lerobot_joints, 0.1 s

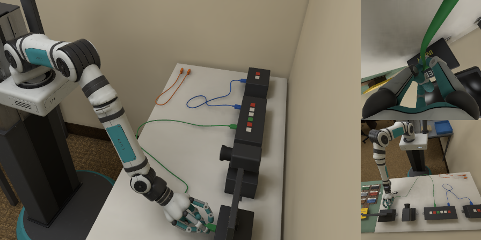R joints 20 67 85 -37 -27 20, 797 -191 40, 80 1 -60, 60 2 80, 48, tips 0 28 100, 7 -2 146, 20 28 147, -20 28 147, -7 7 145. Torso joints 757. Base. Camera 949 -763 1012, -28 70 -66, 93 37 0
{"j1.pos": 19.9, "j2.pos": 66.6, "j3.pos": 84.6, "j4.pos": -37.2, "j5.pos": -27.5, "j6.pos": 20.4, "grip.pos": 31, "thumb_x.pos": 0.0, "thumb_y.pos": 27.9, "thumb_z.pos": 100.4, "index_x.pos": 6.8, "index_y.pos": -2.4, "index_z.pos": 145.8, "middle_x.pos": 20.1, "middle_y.pos": 27.8, "middle_z.pos": 146.7, "ring_x.pos": -20.3, "ring_y.pos": 27.9, "ring_z.pos": 146.6, "little_x.pos": -6.9, "little_y.pos": 6.8, "little_z.pos": 145.1, "t1.pos": 757.2, "forward.pos": 0.0, "left.pos": 0.0, "turn_left.pos": 0.0}

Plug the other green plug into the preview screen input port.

{"j1.pos": 19.8, "j2.pos": 66.3, "j3.pos": 84.9, "j4.pos": -36.8, "j5.pos": -27.7, "j6.pos": 20.0, "grip.pos": 31, "thumb_x.pos": 0.0, "thumb_y.pos": 27.5, "thumb_z.pos": 100.0, "index_x.pos": 6.4, "index_y.pos": -2.1, "index_z.pos": 145.5, "middle_x.pos": 20.1, "middle_y.pos": 27.8, "middle_z.pos": 146.7, "ring_x.pos": -20.2, "ring_y.pos": 27.3, "ring_z.pos": 146.0, "little_x.pos": -10.9, "little_y.pos": -3.2, "little_z.pos": 145.1, "t1.pos": 757.5, "forward.pos": 0.0, "left.pos": 0.0, "turn_left.pos": 0.0}
